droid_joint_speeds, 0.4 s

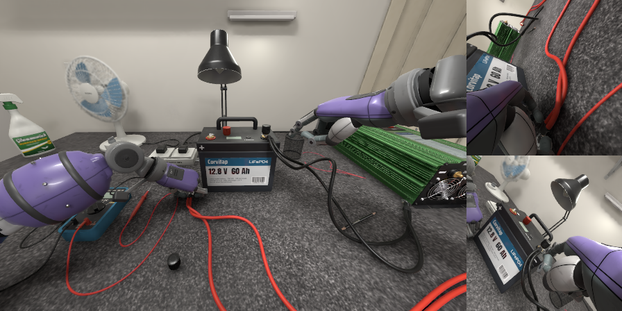R joints 127 67 -59 131 74 -76 35, 484 -174 206, 35 -1 -94, 82 48 31, 0, tips 33 78 94, 29 110 122, 5 41 64, -10 37 59. L joints 99 51 -63 101 92 -58 -56, 572 132 -1, 41 -3 -91, 0 100 -3, 13, tips 17 -27 107, 18 -67 108, 6 -43 74, -10 -40 66. Torso joints 340. Base. Head 0 29. Camera 201 0 347, 88 0 -48, 0 -100 0

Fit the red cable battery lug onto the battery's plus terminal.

[0.00, 0.00, 0.00, 0.00, 0.00, 0.00, 0.00, 1.00, 0.000, 0.000, 0.000, 0.000, 0.000, 0.000, 0.000, 0.000, 0.000, 0.000, 0.000, 0.000, 0.00, 0.00, 0.00, 0.00, 0.00, 0.00, 0.00, 0.94, -0.001, -0.013, -0.001, 0.000, 0.012, 0.000, 0.000, 0.000, 0.000, 0.000, 0.000, 0.000, 0.000, 0.000, 0.000, 0.000, 0.00, 0.00]
